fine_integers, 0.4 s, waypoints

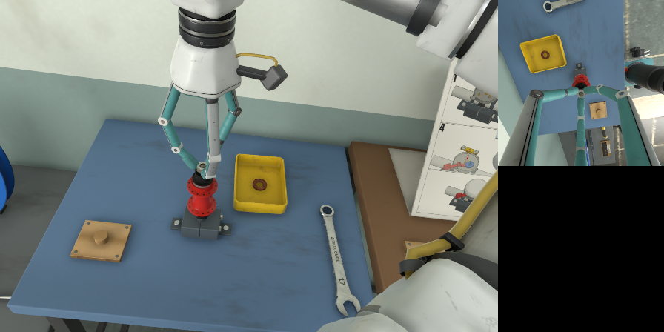R 460 -153 163, 0 0 -100, -75 66 0, 12, tips 0 -12 199, 11 6 199, -11 6 199. Camera 86 -187 554, 70 -6 -71, 2 -99 11
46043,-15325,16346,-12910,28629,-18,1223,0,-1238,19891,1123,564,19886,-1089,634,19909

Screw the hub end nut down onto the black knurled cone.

46003,-15249,16317,1574,31381,-13,0,0,-319,19597,-255,1,19395,171,-110,19422
